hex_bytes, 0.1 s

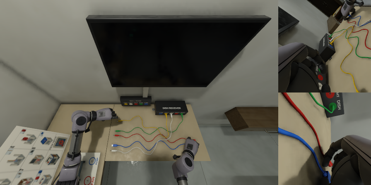R 404 806 75, 67 74 1, 21 -20 96, 9, tips 14 29 108, 22 64 110, 5 43 74, -11 40 66, -27 38 59. L -190 666 244, 27 91 31, -95 30 -8, 10, tips 16 -29 108, 22 -64 109, 5 -43 74, -11 -40 66, -27 -38 59. Base. Head 0 55. Camera 809, 0 82 57, 100 0 0

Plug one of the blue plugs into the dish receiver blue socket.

800800800800800800E9B8078128097FF7EF7FB800800800800800800800800800800800800800800800E52800800800800800800800800800800800800800800800800800800800800
